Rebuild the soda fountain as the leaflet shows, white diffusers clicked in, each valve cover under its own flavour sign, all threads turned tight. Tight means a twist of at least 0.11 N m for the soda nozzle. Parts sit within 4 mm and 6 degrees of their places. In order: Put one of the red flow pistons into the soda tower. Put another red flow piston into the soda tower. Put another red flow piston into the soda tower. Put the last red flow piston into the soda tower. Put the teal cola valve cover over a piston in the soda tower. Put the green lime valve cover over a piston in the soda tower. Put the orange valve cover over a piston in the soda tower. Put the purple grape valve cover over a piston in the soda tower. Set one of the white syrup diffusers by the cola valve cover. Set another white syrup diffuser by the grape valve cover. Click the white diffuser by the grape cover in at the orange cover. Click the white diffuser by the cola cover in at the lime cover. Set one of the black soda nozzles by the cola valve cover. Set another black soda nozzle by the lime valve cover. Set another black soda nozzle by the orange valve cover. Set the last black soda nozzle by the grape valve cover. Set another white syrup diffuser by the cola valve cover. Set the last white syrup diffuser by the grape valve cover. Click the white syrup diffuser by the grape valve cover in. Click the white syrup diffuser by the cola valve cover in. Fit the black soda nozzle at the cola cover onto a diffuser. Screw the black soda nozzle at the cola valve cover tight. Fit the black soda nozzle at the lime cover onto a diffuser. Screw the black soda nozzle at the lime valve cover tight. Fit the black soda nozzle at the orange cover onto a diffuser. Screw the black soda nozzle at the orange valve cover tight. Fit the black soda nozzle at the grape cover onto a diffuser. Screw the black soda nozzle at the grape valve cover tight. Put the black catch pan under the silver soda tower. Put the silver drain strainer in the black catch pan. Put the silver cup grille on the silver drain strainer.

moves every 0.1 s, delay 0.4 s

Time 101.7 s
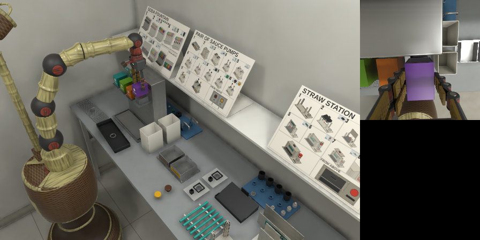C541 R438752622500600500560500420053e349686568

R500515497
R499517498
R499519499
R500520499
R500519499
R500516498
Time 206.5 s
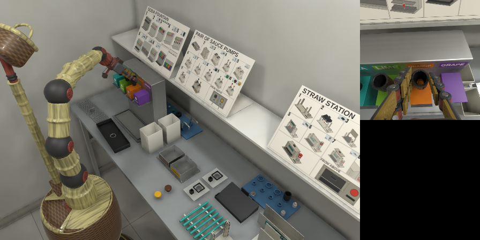C541 R426749639551577539561501420034e371684509

hold
hold
hold
R498500498499500500500
R498503498498500501500
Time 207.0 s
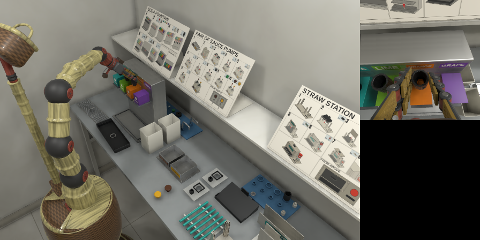C541 R426749639551577539561500420034e371684510

R498504498
R499503498
hold
R500499498
hold
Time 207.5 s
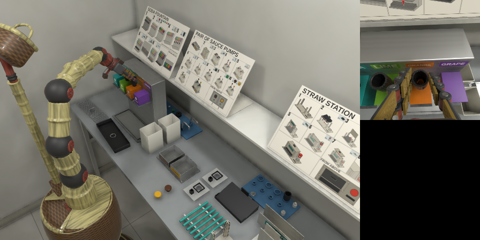C541 R426751639550578538561499420034e371684510

hold
R500499499500500500512
hold
hold
hold
hold
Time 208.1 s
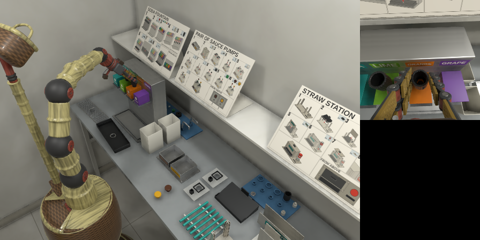C541 R426751639550578538561499420034e372684511

hold
hold
hold
R500490498
R500476498
R504467493
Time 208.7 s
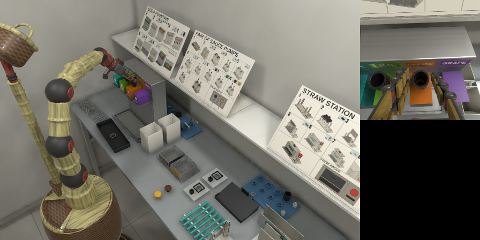C541 R426752639550578537561499420046e372685511

R510469484
R520480471
R531491458
R538500449
R540506445
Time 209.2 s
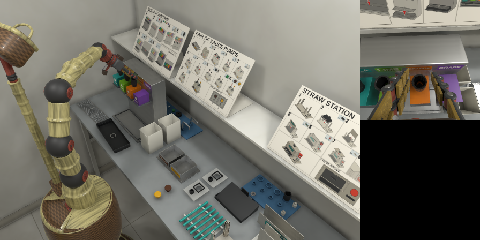C541 R427743637550578538561499421046e371684509

R539509446
R539511446500501500500
R539511446
R540512446
R540512446
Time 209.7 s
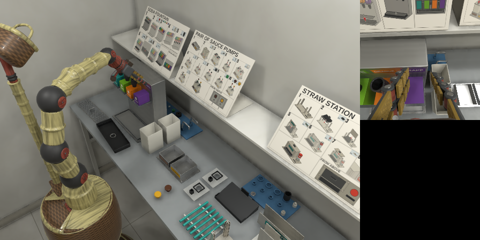C541 R444742615550578538561500421046e370682494

R540512446
R540512446
R540513446
R540514446
R540513446
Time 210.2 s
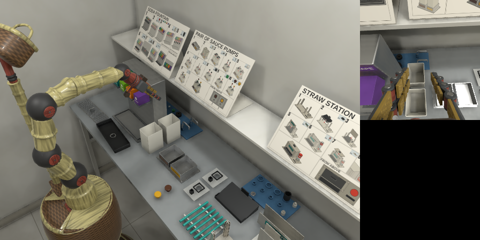C541 R464749588549578538561501421046e363682483

R539513447
R537513449
R531511457
R523507468
R513504481
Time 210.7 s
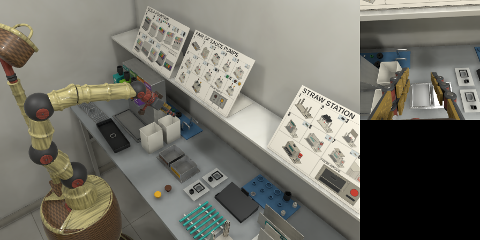C541 R485756562550578539561500421046e361683484

hold
hold
hold
hold
hold
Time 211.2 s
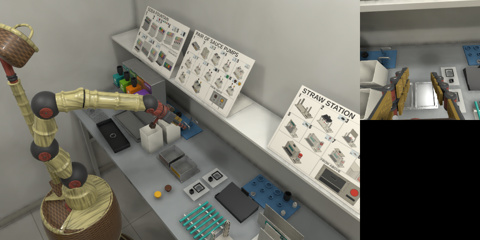C541 R497760545550578538561500421046e366683488

hold
hold
B500496500
B499486500
R499499498 B497476500
R501499495 B497473500
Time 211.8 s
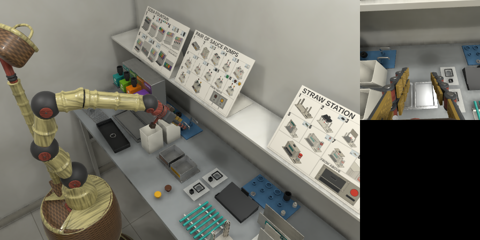C541 R497760545550578537560500420046e366683488

B498481500
hold
hold
hold
hold
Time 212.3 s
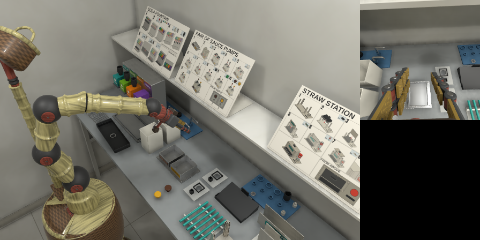C541 R502760537550578538560500420046e370683481

hold
hold
hold
hold
R502500498
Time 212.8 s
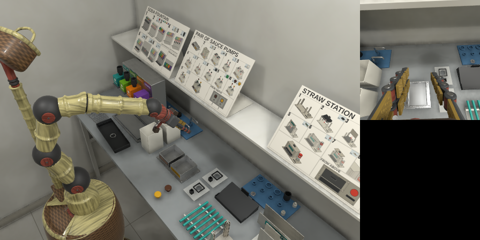C541 R502760538550578537560499420046e371683479

R515506493501501499500
R532513486501502499500
R548521481502503498500
R556524478502503497500
R558526476502504497500
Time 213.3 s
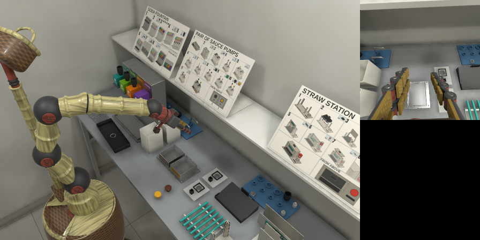C541 R503761537550578538560499420046e371683479

R558524475502504497500
R557525475502504497500
R558524475501504496500
R558525476501504496500
R558524477502504496500
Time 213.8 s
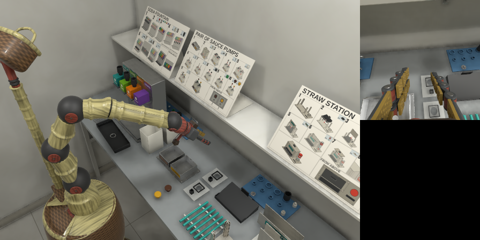C541 R529773527554575537556500417046e391686483

R557525477502504496500
R557525477501504496500
R557524478501504496500
R558523477501504496500
R558523477502504495500
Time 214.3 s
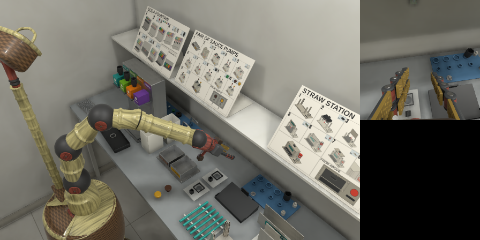C541 R559786515559572536551501414046e418696483

R558524477502504495500
R557524478502504496500
R557523478501504496500
R556523478501504496500
R554522480501504496500
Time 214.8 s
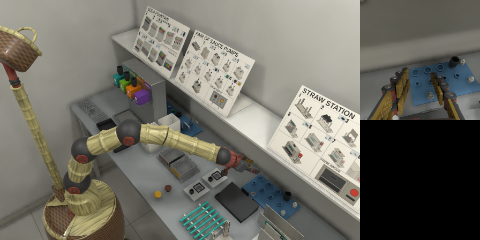C541 R589800503565568534546500411046e444713480

R549519481501504496500
R542516484501504496500
R532511488501503496500
R523506492
R511501496
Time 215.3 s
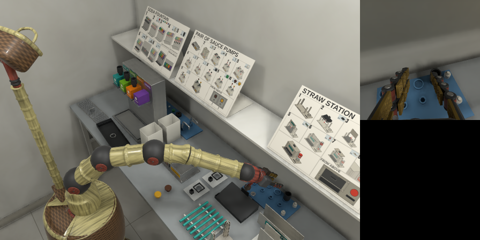C541 R619813492569565531541501409046e467738476

R503498499
R498496500
hold
hold
hold
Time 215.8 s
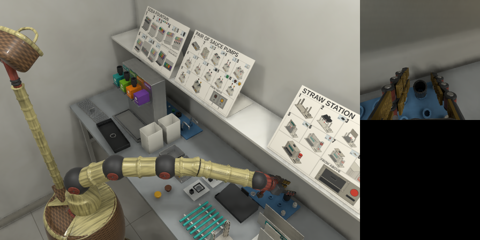C541 R632819487572562530538500408046e478758473

R497498501
R496497501
hold
hold
R497498501
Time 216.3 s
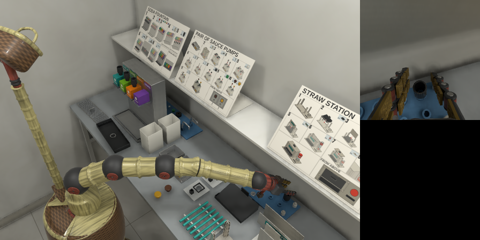C541 R632819487573562530538500407046e478758473

hold
R497503501
R497512500
R497520500
R497522500
R497518500500501499500
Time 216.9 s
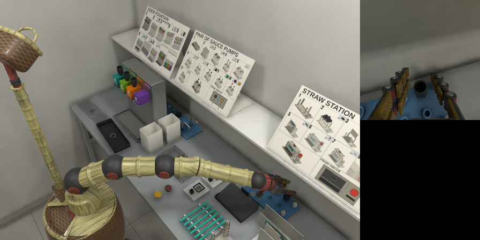C541 R632819487573562530538500407046e477758473

R496514500
R496509500500500499483
R497506500
hold
hold
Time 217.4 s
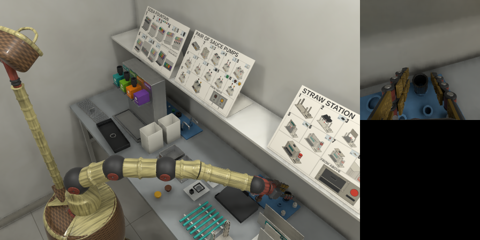C541 R632829487573562529538500407046e478762473

hold
hold
R497498500
hold
hold
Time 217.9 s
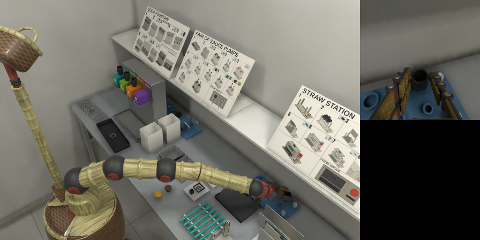C541 R632832487573561530538500407035e478764473

R496484501
R493471503
R483462508500499500500
R469468514500498502500
R458468521500497502500
